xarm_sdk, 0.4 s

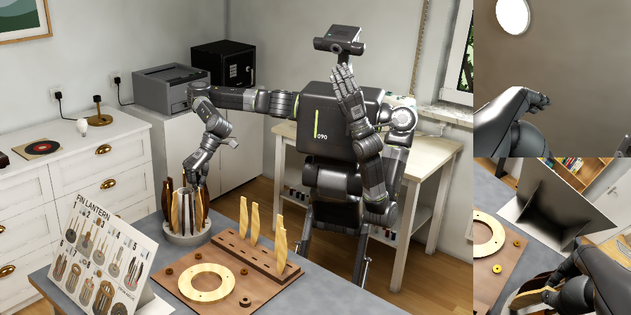R 396 -390 1064, 4 -1 -100, 90 -43 4, 0, tips 15 39 125, 16 54 126, 7 45 63, -10 43 56, -22 41 51. L 221 38 1453, -58 -62 53, -64 -4 -76, 96, tips 15 12 123, 21 -106 124, 4 -106 125, -13 -107 122, -28 -104 102. Base. Camera 1668 295 1885, -83 -35 -44, -39 92 0
right.set_servo_cartesian([396.1, -389.9, 1063.6, 177.8, -0.4, 64.2])
right.set_gripper_position(0)
right.move_thumb(15.1, 38.5, 125.0)
right.move_index(16.2, 54.3, 126.0)
right.move_middle(6.6, 45.2, 62.5)
right.move_ring(-9.9, 43.2, 55.6)
right.move_little(-21.8, 41.4, 50.9)
left.set_servo_cartesian([220.6, 37.9, 1453.3, -55.4, -22.1, 122.1])
left.set_gripper_position(850)
left.move_thumb(15.1, 12.0, 123.1)
left.move_index(21.1, -105.7, 124.2)
left.move_middle(4.0, -106.2, 125.3)
left.move_ring(-12.5, -106.9, 121.5)
left.move_little(-28.1, -104.4, 102.2)
base.move(0.0, 0.0, 0.0)

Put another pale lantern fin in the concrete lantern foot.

right.set_servo_cartesian([398.9, -392.4, 1051.9, 177.8, -0.5, 64.3])
right.move_thumb(17.5, 50.5, 121.0)
right.move_index(18.2, 42.2, 121.6)
right.move_middle(6.6, 45.2, 62.4)
right.move_ring(-10.0, 43.5, 55.4)
right.move_little(-21.4, 41.4, 50.9)
left.set_servo_cartesian([220.6, 38.0, 1453.3, -55.4, -22.1, 122.1])
base.move(0.0, 0.1, 0.0)
